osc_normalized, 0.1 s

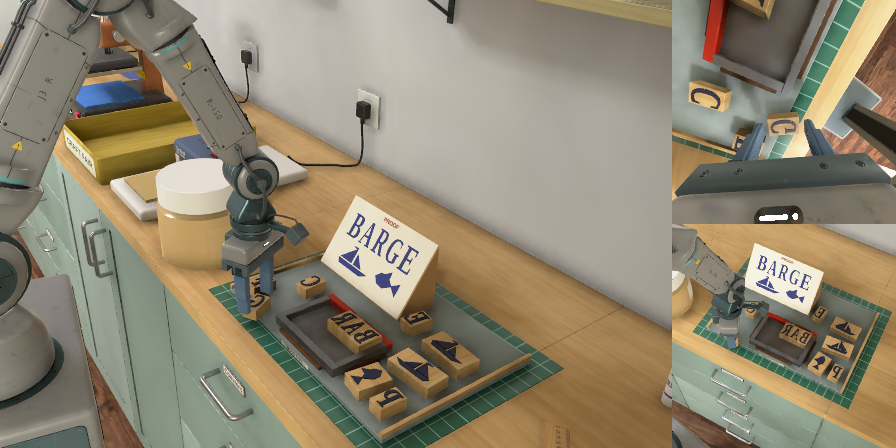R 444 88 926, -1 0 -100, -78 -62 0, 57. Base. Camera 167 -812 1561, 38 80 -47, 91 -42 2

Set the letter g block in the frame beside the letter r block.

[-0.003, 0.001, -0.004, 0.000, 0.000, 0.000, -0.03, 0.000, 0.000, 0.000]
